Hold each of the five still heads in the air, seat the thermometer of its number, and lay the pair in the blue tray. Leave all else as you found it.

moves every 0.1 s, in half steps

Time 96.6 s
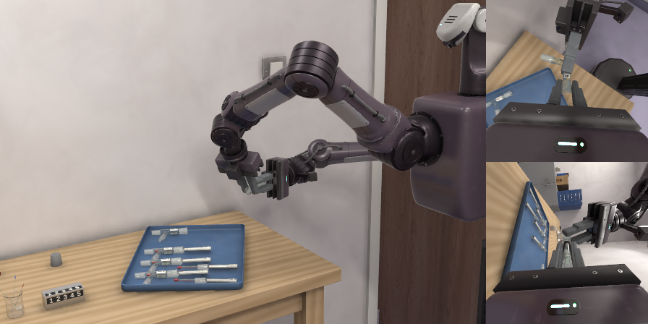C515 R504620643436500423500400500015e625605680 L502621639526585545587500450018e535532550

hold
hold
hold
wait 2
L495484486500500500496
L490474471
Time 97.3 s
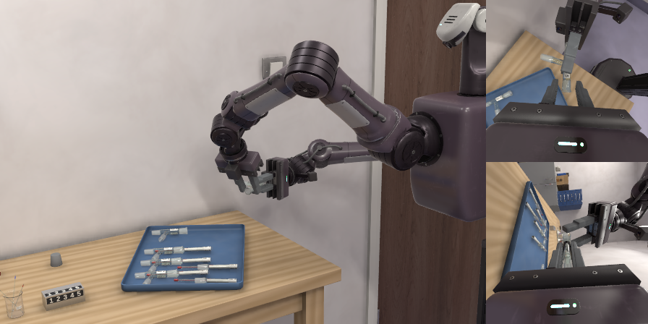C515 R504621643436500423500400500015e625605680 L502621638526585545587500450034e536532549

L488480463500496500500
L490494461500488500500
L492502469500474500500
L493506482500458500500
L493512482498448500500
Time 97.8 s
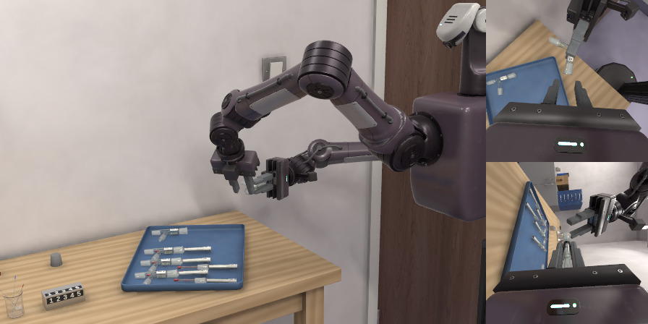C515 R504620643436500423500400500015e625605680 L498619630517585550595500468030e542532542

L491516475498444500500
L490520469500442500500
L488524465500440500500
L488526463498440500500
L488528463498442500500
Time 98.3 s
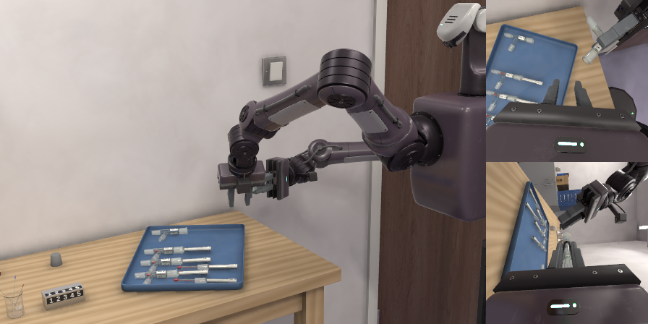C515 R504620643436500423500400500015e625605680 L494625622492585551598499518030e549535532

L488528461498442500500
L490526461498442500500
L490524461498442500500
L490526459500440502500
L493528457500440502500
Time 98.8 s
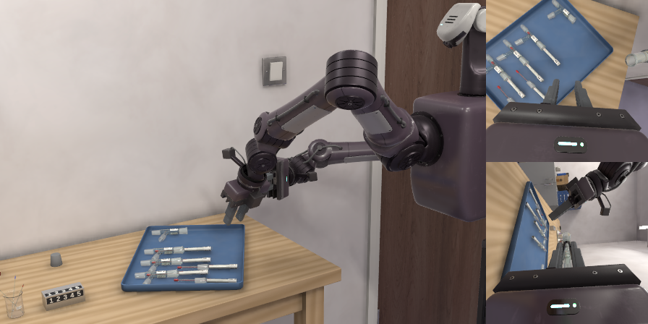C515 R504620643436500423500400500015e625605680 L490633611464586536570499572030e551535530

L493526457498442500500
L493526457498442500500
L493526457498440500500
L494526460500442500500
L494524460500446500500
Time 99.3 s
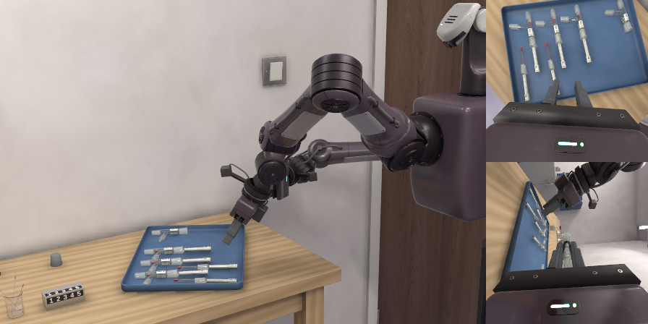C515 R504620643436500423500400500015e625605680 L487641599451586511521499598030e544537534

L498518468498456500500
L499512478498470500500
L501506488500484500500
L502500494500494500500
L504498498500498500500
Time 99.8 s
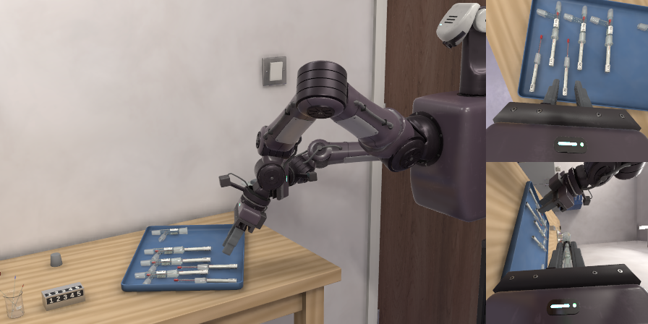C515 R504620643436500423500400500015e625605680 L486645594450587498496500600030e539540537

hold
hold
hold
L492512498500500500488
L484528495500498500500
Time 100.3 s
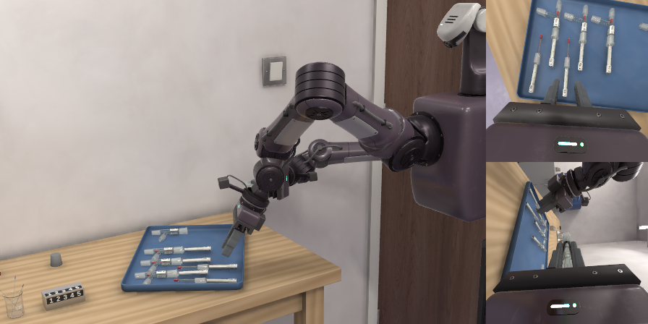C515 R504620643436500423500400500015e625605680 L485647594450587498496500600030e538541537

L478540495
L478542495
L484532497500500502500
L494518498
L500506500
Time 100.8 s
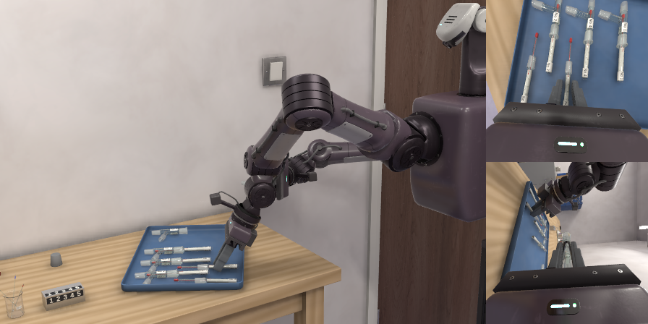C515 R504620643436500423500400500015e625605680 L480656593450586497495500600018e532546539

hold
hold
L502498500500500500482
hold
hold
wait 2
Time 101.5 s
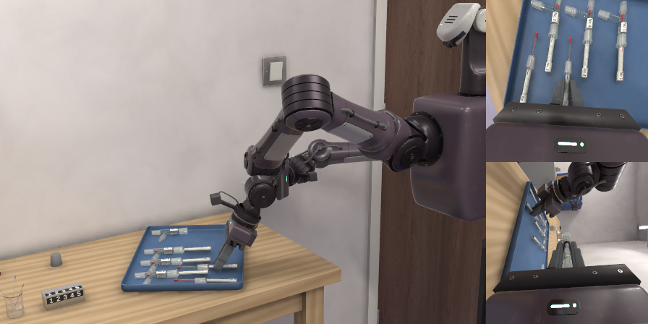C515 R504620643436500423500400500015e625605680 L480656594450586497495500600010e532547540

hold
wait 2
L502478498
L502458500
L502446504500502500500
L502448506500508500500
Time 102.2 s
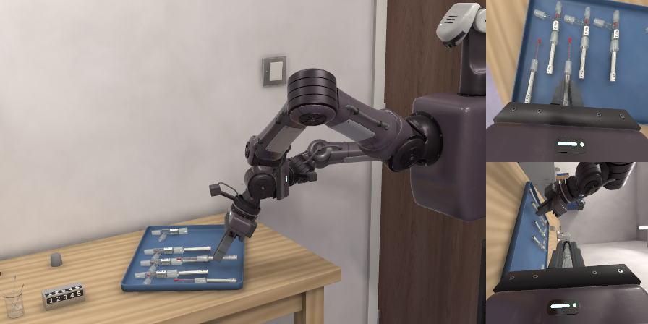C515 R504620643436500423500400500015e625605680 L480648594450587498496500600010e535543538

L500462506500522500500
L500478508500536500500
L502484508500546500500
L504482508500554500500
L503480510500556500500
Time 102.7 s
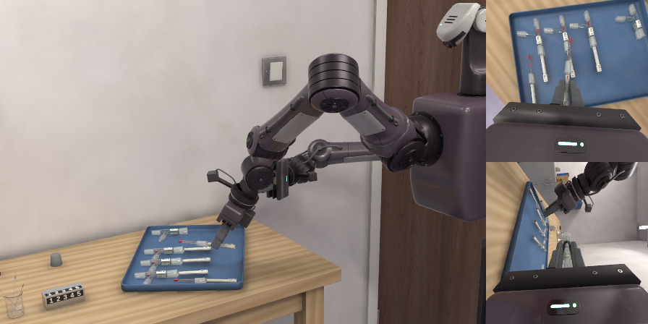C515 R504620643436500423500400500015e625605680 L480642596452587515531501595010e545536534

L503478512500556500500
L503478512500556498500
L503476512500556500500
L503476510500556500500
L505476510500556500500
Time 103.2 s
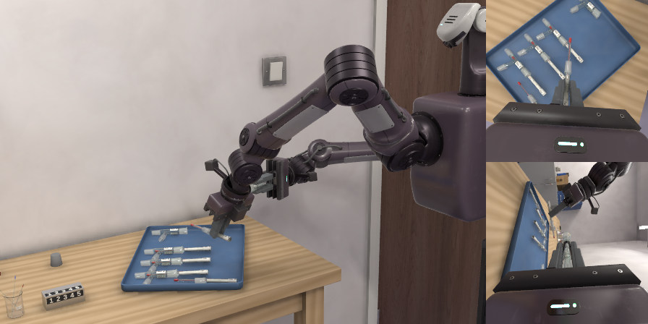C515 R504620643436500423500400500015e625605680 L480636600467587536575501566010e552533532

L505476510500556500500
L505476510498556500500
L506476508498556500500
L508478508500556498500
L508478508500556498500
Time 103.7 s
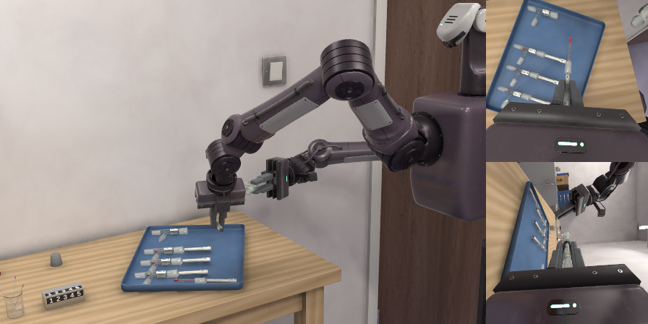C515 R504620643436500423500400500015e625605680 L481630602490588547598501519010e550531536

L508480506500556500500
L508482506500556500500
L510482505500556500500
L510484505500552500500
L508486504500546500500
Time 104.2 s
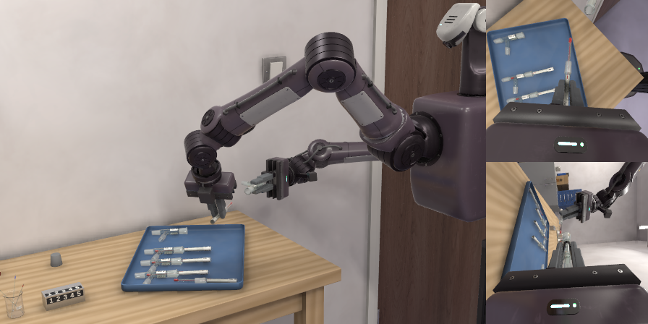C515 R504621643436500423500400500015e625605680 L483626604516588545594500466010e543528545

L509482511500532500500
L511476519500518500500
L515478525500508500500
L519484525
L513492517500500500500
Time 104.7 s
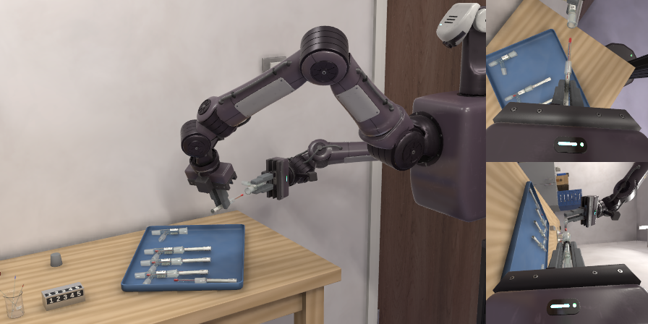C515 R504620643436500423500400500015e625605680 L486621609524588542587500451010e542525551

L506496508
L504498502
hold
hold
L513498515
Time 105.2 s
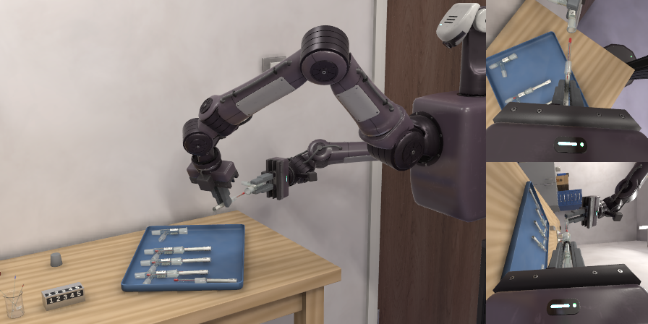C515 R504620643436500423500400500015e625605680 L486621611524588542587500451010e542525551

L522498531
L526498542
L526498542
L526498540
L522498535
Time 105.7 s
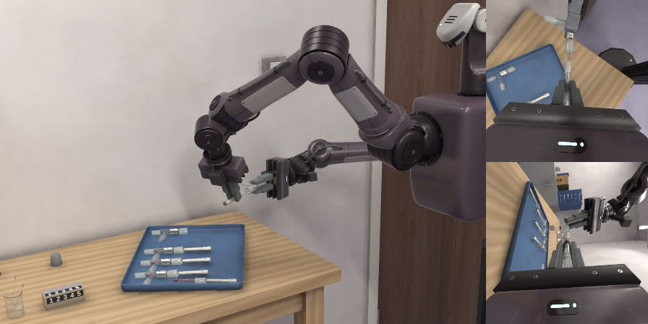C515 R504620643436500423500400500015e625605680 L493621622524588542587500451010e541525551

L515498521
hold
hold
hold
L504496500
L506496504
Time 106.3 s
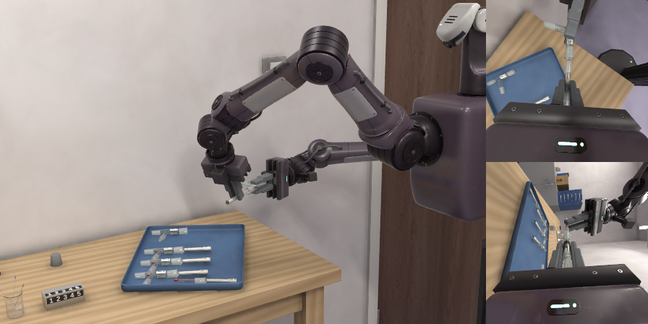C515 R504620643436500423500400500015e625605680 L494621624524588542587500451010e541526552

L508498506
L510498509
L510498509
L508498508
L508498508
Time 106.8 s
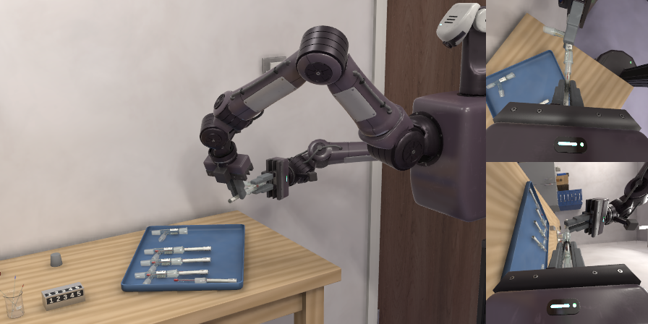C515 R504620643436500423500400500015e625605680 L495621626524588542587500451010e541526552

L508498508
L510498509
L510498509
L508498508
L508498508
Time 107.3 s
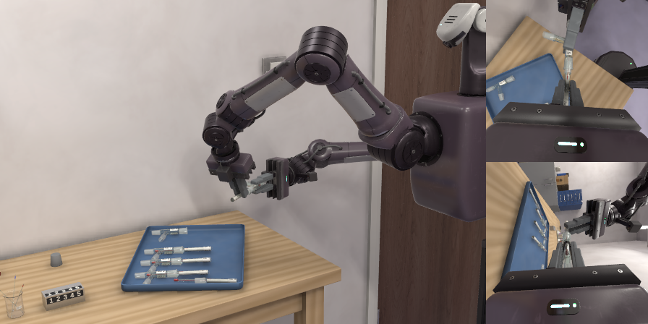C515 R504620643436500423500400500015e625605680 L496621629524588542587500451010e540526552

L510498509
L510498509
L510496509
L510496509
L510498509
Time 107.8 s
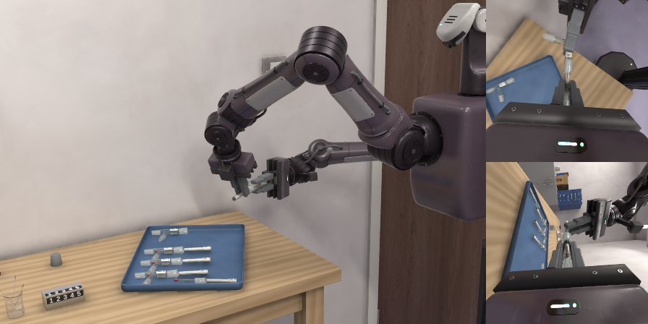C515 R504620644436500423500400500015e626605680 L497621631523588541587500451010e540526553

hold
hold
L504496498
L504496496
hold
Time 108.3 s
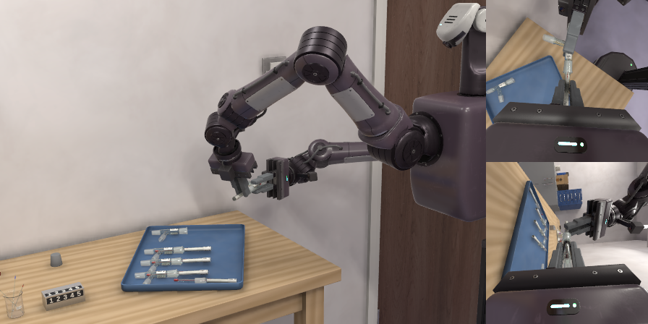C515 R504620644436500423500400500015e626605680 L497621630523588542587500451010e540526553

hold
hold
R504498496500500500515
hold
hold
hold
